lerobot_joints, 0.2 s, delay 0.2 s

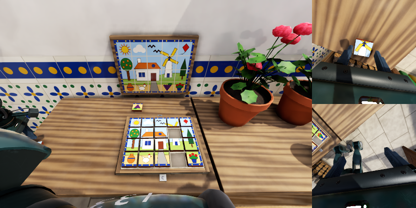R joints -9 117 32 129 -55 89 -132, 303 -286 1081, 0 0 -100, 0 -100 0, 110. L joints 65 119 -94 107 -86 62 -67, 187 588 843, 0 0 -100, -81 -59 0, 61. Torso joints 360. Base. Head 22 41. Camera 107 31 1296, 70 28 -66, 37 -93 0
{"right_j1.pos": -9.0, "right_j2.pos": 117.5, "right_j3.pos": 32.5, "right_j4.pos": 128.5, "right_j5.pos": -55.4, "right_j6.pos": 88.9, "right_j7.pos": -131.7, "right_grip.pos": 100, "left_j1.pos": 65.4, "left_j2.pos": 118.7, "left_j3.pos": -93.6, "left_j4.pos": 107.4, "left_j5.pos": -85.7, "left_j6.pos": 62.2, "left_j7.pos": -66.7, "left_grip.pos": 56, "t1.pos": 360.4, "forward.pos": 0.0, "left.pos": 0.0, "turn_left.pos": 0.0, "pan.pos": 21.8, "tilt.pos": 41.4}

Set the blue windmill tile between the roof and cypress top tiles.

{"right_j1.pos": -9.0, "right_j2.pos": 117.5, "right_j3.pos": 32.5, "right_j4.pos": 128.5, "right_j5.pos": -55.4, "right_j6.pos": 88.9, "right_j7.pos": -131.7, "right_grip.pos": 100, "left_j1.pos": 65.2, "left_j2.pos": 118.5, "left_j3.pos": -93.9, "left_j4.pos": 106.7, "left_j5.pos": -85.7, "left_j6.pos": 61.9, "left_j7.pos": -67.3, "left_grip.pos": 56, "t1.pos": 360.4, "forward.pos": 0.1, "left.pos": 0.2, "turn_left.pos": 0.0, "pan.pos": 21.8, "tilt.pos": 41.4}
